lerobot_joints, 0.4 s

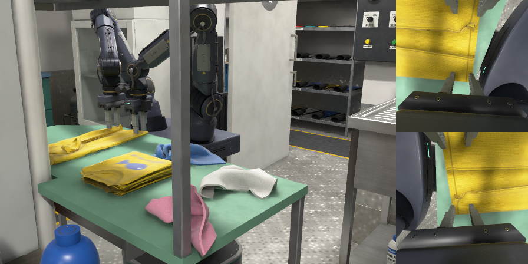R joints -12 19 26 126 -31 54 -43, 299 -71 888, 1 0 -100, 98 22 1, 34. L joints -10 19 34 129 -32 54 -10, 269 59 887, 0 0 -100, -98 -21 0, 33. Torso joints 435. Base. Camera 1189 1248 1267, -70 -67 -26, -69 72 0
{"right_j1.pos": -12.2, "right_j2.pos": 19.1, "right_j3.pos": 26.2, "right_j4.pos": 125.9, "right_j5.pos": -30.8, "right_j6.pos": 53.8, "right_j7.pos": -42.7, "right_grip.pos": 31, "left_j1.pos": -10.3, "left_j2.pos": 19.3, "left_j3.pos": 34.3, "left_j4.pos": 129.1, "left_j5.pos": -31.6, "left_j6.pos": 54.1, "left_j7.pos": -10.2, "left_grip.pos": 30, "t1.pos": 435.5, "forward.pos": 0.0, "left.pos": 0.0, "turn_left.pos": 0.0}

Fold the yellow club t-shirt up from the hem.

{"right_j1.pos": -12.2, "right_j2.pos": 19.9, "right_j3.pos": 25.9, "right_j4.pos": 125.8, "right_j5.pos": -31.4, "right_j6.pos": 53.3, "right_j7.pos": -42.5, "right_grip.pos": 31, "left_j1.pos": -10.3, "left_j2.pos": 19.7, "left_j3.pos": 33.9, "left_j4.pos": 129.3, "left_j5.pos": -32.1, "left_j6.pos": 53.6, "left_j7.pos": -10.1, "left_grip.pos": 30, "t1.pos": 435.4, "forward.pos": 0.0, "left.pos": 0.0, "turn_left.pos": 0.0}
